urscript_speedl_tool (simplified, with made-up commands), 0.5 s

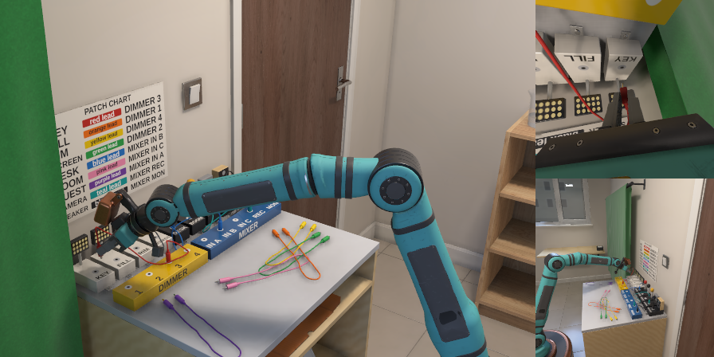R -406 842 1405, -76 63 14, -18 0 -98, 12. Camera 949, 1 41 91, 100 -2 0

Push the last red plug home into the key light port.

speedl(in_tool([0.028, 0.001, 0.030, -0.01, -0.02, 0.00]), a=5)
rq_move(255)
